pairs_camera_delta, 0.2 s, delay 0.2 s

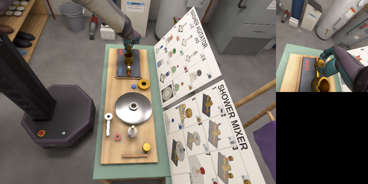R -50 -244 862, -10 53 84, 41 -75 52, 22, tips 14 27 124, 24 64 125, 6 64 125, -10 42 56, -22 42 51. Base. Camera 668, 9 -53 -84

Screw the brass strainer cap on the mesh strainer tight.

position x=+1 y=+0 z=-1 rotation rx=-5.7 ry=+33.4 rz=+51.8 grip=-15 thumb thumb_x=+4 thumb_y=+25 thumb_z=-8 index index_x=-1 index_y=-9 index_z=-3 middle middle_x=+0 middle_y=-11 middle_z=-4 ring ring_x=+0 ring_y=+1 ring_z=+0 little little_x=+0 little_y=+0 little_z=+0 | base forward=+0 left=+0 turn_left=+0.0
